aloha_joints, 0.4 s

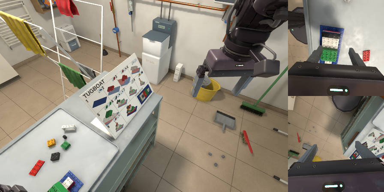R joints -14 141 40 120 -72 49 154, 385 -218 424, 0 0 -100, 0 100 0, 110. L joints 38 119 -86 140 -44 -14 74, 169 394 110, 0 0 -100, 54 84 0, 75. Torso joints 853. Base. Camera 129 -4 702, 66 -3 -75, -4 -100 0
[0.671, 2.077, -1.493, 2.447, -0.763, -0.247, 1.283, 0.69, -0.244, 2.468, 0.706, 2.103, -1.252, 0.863, 2.695, 1.00, 0.853, 0.000, 0.000, 0.000]

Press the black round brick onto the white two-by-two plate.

[0.739, 1.782, -1.251, 2.244, -1.073, -0.180, 1.603, 0.69, -0.243, 2.464, 0.705, 2.107, -1.251, 0.860, 2.697, 1.00, 0.854, 0.000, 0.000, 0.000]
